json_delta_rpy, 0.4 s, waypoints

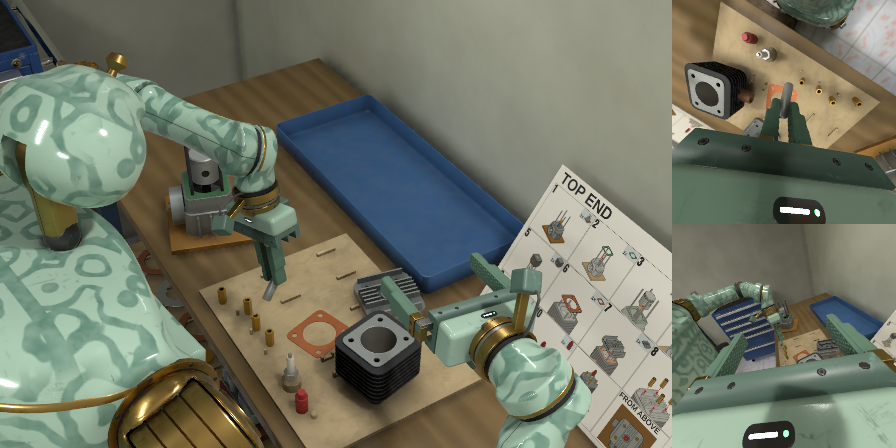R 423 -200 389, 24 97 -7, 97 -24 -9, 110. L 418 125 165, 0 -23 -97, -10 97 -23, 12. Base. Camera -153 -722 1109, 49 60 -64, 77 -64 -1

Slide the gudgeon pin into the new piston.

{"right": {"position": {"x": -0.1, "y": 0.1, "z": 0.0}, "rotation": {"roll": -0.1, "pitch": 0.0, "yaw": 0.0}}, "left": {"position": {"x": 9.6, "y": 73.8, "z": 12.0}, "rotation": {"roll": 18.1, "pitch": -3.8, "yaw": -35.2}, "grip": 0.06}, "base": {"forward": -0.2, "left": -0.1, "turn_left": 0.0}}
